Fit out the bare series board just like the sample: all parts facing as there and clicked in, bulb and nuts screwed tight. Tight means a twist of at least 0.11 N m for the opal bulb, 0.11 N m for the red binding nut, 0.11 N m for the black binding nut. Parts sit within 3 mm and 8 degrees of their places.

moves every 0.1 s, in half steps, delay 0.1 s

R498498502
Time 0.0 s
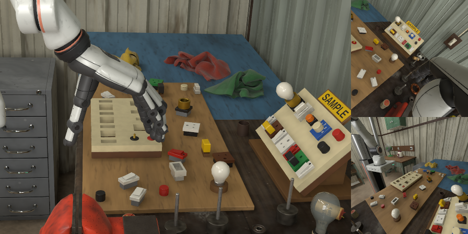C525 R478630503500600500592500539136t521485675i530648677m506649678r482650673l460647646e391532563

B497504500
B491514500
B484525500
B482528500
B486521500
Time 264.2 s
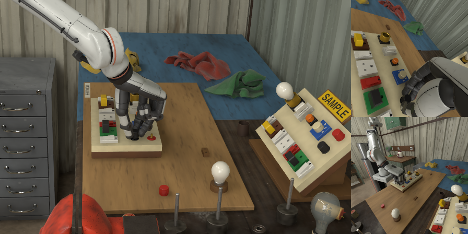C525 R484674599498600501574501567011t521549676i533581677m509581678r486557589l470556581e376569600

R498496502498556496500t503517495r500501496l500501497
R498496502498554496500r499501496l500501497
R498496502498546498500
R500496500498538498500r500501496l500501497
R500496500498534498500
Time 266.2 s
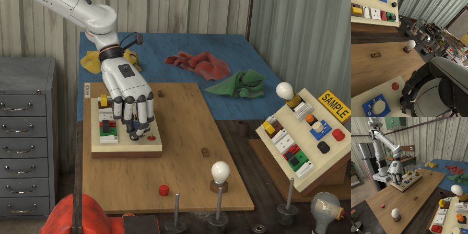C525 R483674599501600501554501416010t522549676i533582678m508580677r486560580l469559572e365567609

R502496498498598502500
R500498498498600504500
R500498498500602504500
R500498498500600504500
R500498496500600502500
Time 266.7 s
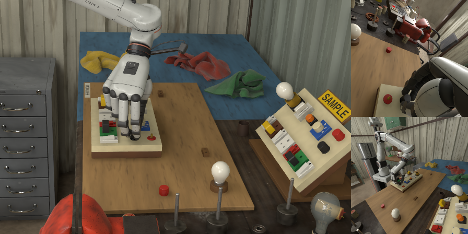C525 R484674600501600500464500407010t521549676i533582678m508580677r486560580l469559572e391575614

R500498496502602502500
R498498498502600502500
R498498498502576502500
R498496498502534502500
hold
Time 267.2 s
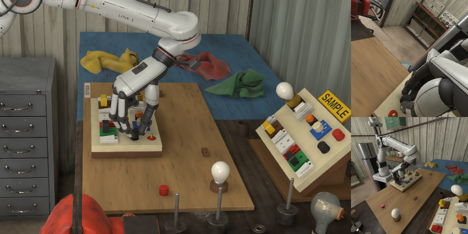C525 R484674599500600499408500462010t521549676i533582677m508580677r486560580l469559572e411588611

hold
Rt501512496i499495498m500495497
R496496498500496500500t500504499i500498499m500498499
R498496498500494500500t500499500i500501500m500501500
R498496498500490500500t500499500i500502500m500502500
R498498498500482500500t500499500i500502500m500502500
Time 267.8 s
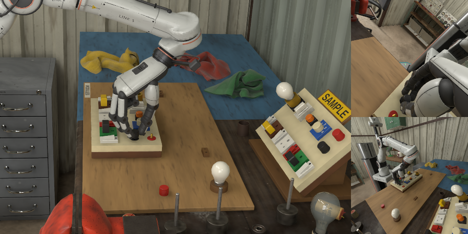C525 R484674599500600500408500461013t521547677i534582677m508580677r486560580l469559572e412589611

R498498500500470500500t500498500i500502500m500502500
R498498500500442500500t500494500i500506500m500509500r500499502l500499502
R498498500500414500500t500493499i500507500m500511500r500499505l501497504
R498496502500400500500t500496500r500499505l501497508
R498494502500398498500t500499500m501502500r500498509l501499505
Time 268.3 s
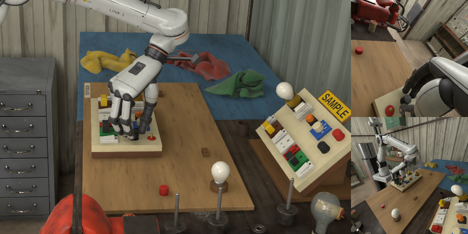C525 R484674599500600500434500425027t521541676i534589677m508590677r486559582l469558575e404582614

R498496502500398498500i500501501l500500503
R496496500498400498500t500501500r500499507l501500502
R496496500498402498500r500500503l500500502
R496496500500402498500r500500502l501500502
R496496500502404498500r500500501l500500503
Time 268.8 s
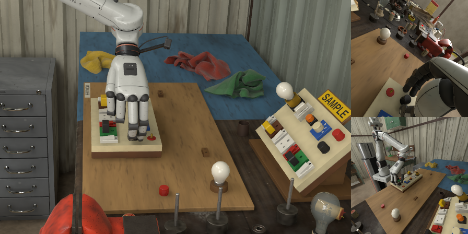C525 R484674599499600500524500403030t521541676i534592678m509592677r486557593l469556581e378570612

R496496500502404496500
R496496498500422496500l501499502
R496496498500444496500
R498498498502456498500
R498498498502458498500
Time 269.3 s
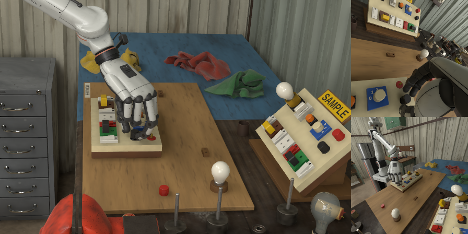C525 R483674599499600499585501448030t521541676i534592678m509592677r486557594l470555585e360566607

R500498498502460498500
R500498498502464498500
R500498498502466498500
R500498498502468498500
R500498498502468500500
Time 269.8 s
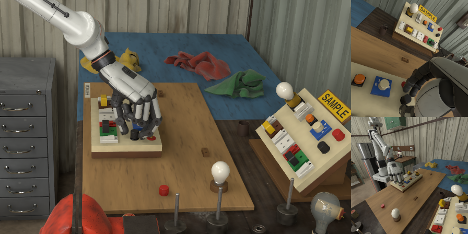C525 R483674599499600499599501483030t521541676i534592678m509592677r486557594l470555585e357566607

R500498498502468500500
R500498498502466500500
R500498498502464500500
R500498500502462500500
R500498500504460500500
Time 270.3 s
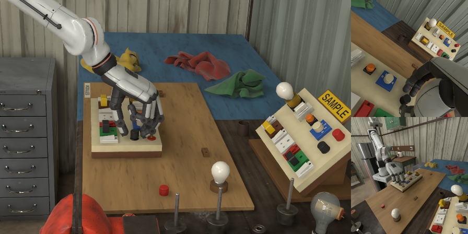C525 R484674599499600499599501515030t521541676i534592678m509592677r486557594l470555585e359566606

R500498500504460500500
R500500500502456500500
R500498500502446500500
R500498500502434500500
R500500500502426502500
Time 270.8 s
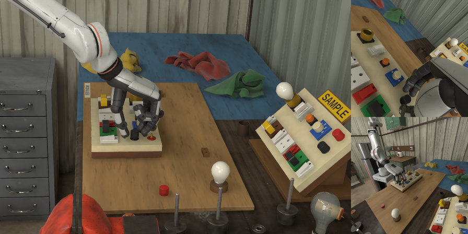C525 R484674599500600499583501555030t521541676i534592678m509592677r486557594l470555585e368567603

R500502498502416502500
R500500498502406504500
R500500500502402504500
R502500500502410504500
R502500500502446506500
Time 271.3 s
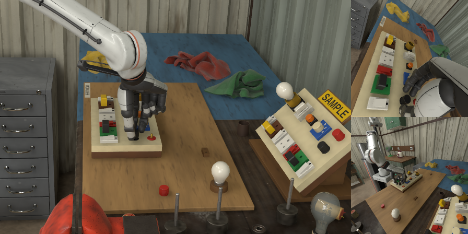C525 R484674599502600499516501599030t521541676i534592678m509592677r486557594l470555585e389575595

R500500500
hold
hold
Rt500503500i500495499m500498500
Rt500504500i500494499m500496500
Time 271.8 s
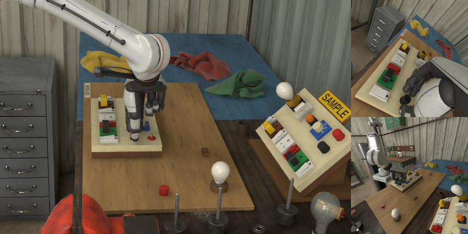C525 R484674599500600500492500600030t521541676i534592678m509592677r486557594l470555585e397579594

Rt500504501i500494500
Rt500504500i500496500m500496500
Rt500505500i500496500m500496500
Rt500506500i500495500m500496501
Rt500500499m500496500
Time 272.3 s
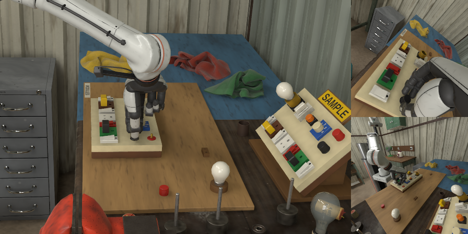C525 R484674599500600500493500600017t521546677i534584678m509586677r486557594l470555585e397579594

Rt500499499i500501500m500495500
R498500500m500495500
Rt501506499i499497499m500499499
Rt501512498i499493499m499498498r500501496l500501497
R498498500t501510498r500500496l501500496
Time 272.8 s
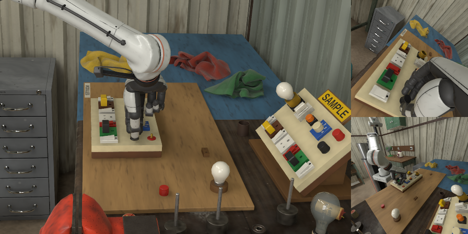C525 R484674599500600500493500600015t521546676i534583678m509582678r486557594l470555585e397579594

R498498500500504500500t501510497i499494498m500496498r500500496l501501496
R498498502500520500500t501512497i498494498m500495498r500500496l501501496
R498498502500542498500i498493498r500500496
R498498502500570498500t502513496i498493498r500501496l500501497
R498498500500592498500t502516495i499492497m500495498r500501496l500501497
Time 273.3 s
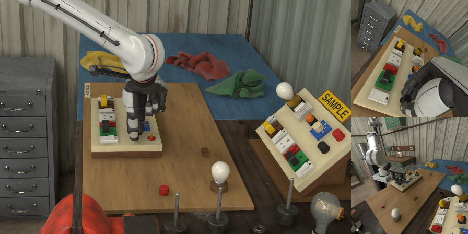C525 R484674599499600500509500600011t521548677i534581678m509581677r486557587l470557578e393577594

R498496500500594498500t502518494i499491496m500494497r500501496l500501497
R498496500498588496500r499501496l500501497
R498496502498578496500i498491497l500501497
R498496502498564496500r499502498
R500496502498556496500
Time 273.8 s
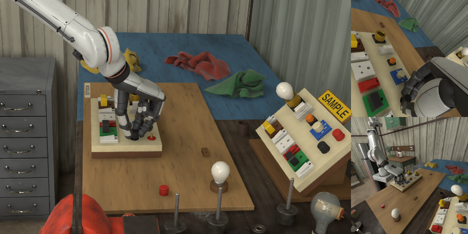C525 R484674599498600501579501562010t521549676i535580678m509581677r486558581l469559574e372568601

R500496502498552496500
R498496502498544498500r500502499
R500496500498536498500
R500498500498532498500
R500498500496534500500
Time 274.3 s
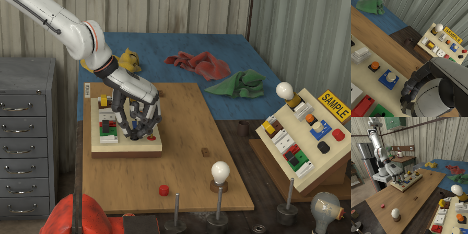C525 R484674599499600501598501520010t521549676i534580678m509582677r486561580l469559572e361566605

R500498500496534500500
R500498502498532498500
R500498500498532500500
R500498500498532500500
R500498500498532500500
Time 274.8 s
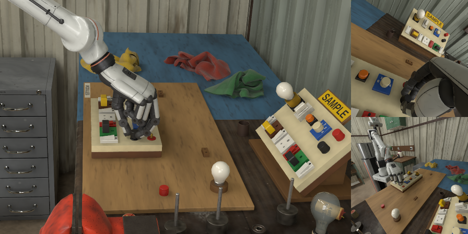C525 R484674599500600501599501488010t521549676i534580678m509582677r486561580l469559572e357566607

R500496500498532500500
R500498500498532500500
R500498500498534500500
R500498500498546502500
R502496500498558502500
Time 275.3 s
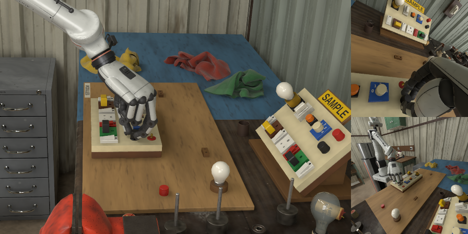C525 R484674599500600501591500458010t521549676i534580678m509582677r486561580l469559572e357566607

R502496500498562500500
R500498498498574500500
R500498498500588502500
R500498498500596504500
R500498498498600504500t504517494i497490496
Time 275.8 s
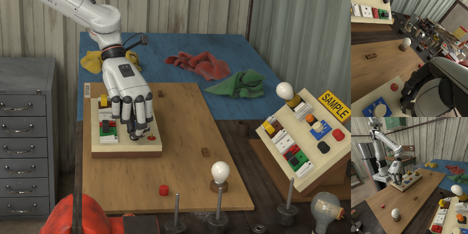C525 R484674599502600501546500411010t521549676i534580678m509582677r486561580l469559572e370568610

R500498498498600504500
R498498498500602504500
R498498498502600504500
R498498498502602504500
R498498498502602502500
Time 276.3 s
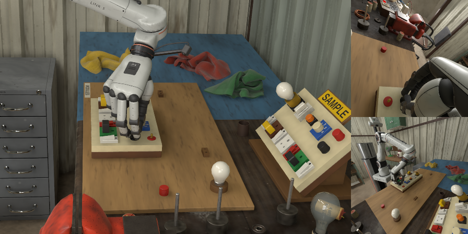C525 R484674599501600500454500411010t521549676i534580678m509581677r486561580l469559572e397578615

R498498498502600502500
R498498500502572502500
R498498500502530502500
hold
hold
